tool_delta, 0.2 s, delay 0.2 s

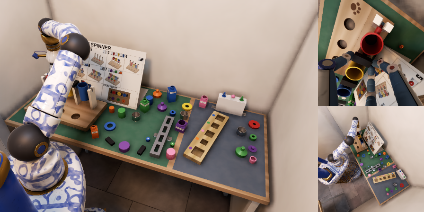R -458 679 989, 1 100 2, 34 -2 94, 33, tips 0 -52 147, 7 6 147, -9 6 148. Base. Camera 838, 3 66 75, 100 -5 0

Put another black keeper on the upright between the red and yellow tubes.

R500500500500500500507t500491499i503502500m497501500
